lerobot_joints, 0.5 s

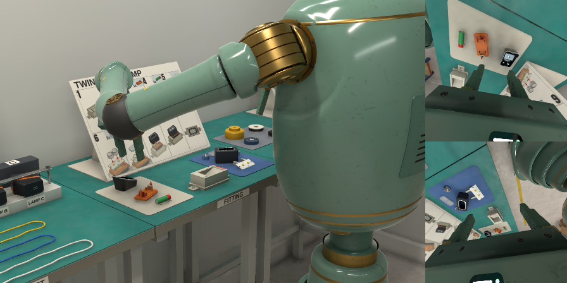R joints 54 61 -55 131 108 -96 11, 370 -189 169, 7 35 -93, -99 17 -1, 100. L joints 65 34 -60 81 105 -105 -9, 545 186 107, 2 -22 -97, 99 15 -2, 51. Torso joints 346. Base. Camera -591 1109 605, 64 -70 -31, -74 -68 0
{"right_j1.pos": 54.4, "right_j2.pos": 60.8, "right_j3.pos": -55.0, "right_j4.pos": 131.1, "right_j5.pos": 108.3, "right_j6.pos": -95.8, "right_j7.pos": 11.4, "right_grip.pos": 91, "left_j1.pos": 65.0, "left_j2.pos": 33.7, "left_j3.pos": -60.2, "left_j4.pos": 81.1, "left_j5.pos": 105.2, "left_j6.pos": -105.3, "left_j7.pos": -8.9, "left_grip.pos": 47, "t1.pos": 345.9, "forward.pos": 0.0, "left.pos": 0.0, "turn_left.pos": 0.0}

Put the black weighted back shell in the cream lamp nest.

{"right_j1.pos": 54.2, "right_j2.pos": 61.0, "right_j3.pos": -54.9, "right_j4.pos": 131.2, "right_j5.pos": 108.1, "right_j6.pos": -95.5, "right_j7.pos": 11.2, "right_grip.pos": 91, "left_j1.pos": 64.9, "left_j2.pos": 26.4, "left_j3.pos": -60.4, "left_j4.pos": 66.4, "left_j5.pos": 99.0, "left_j6.pos": -101.8, "left_j7.pos": -18.2, "left_grip.pos": 47, "t1.pos": 345.9, "forward.pos": 0.2, "left.pos": -0.1, "turn_left.pos": 0.0}
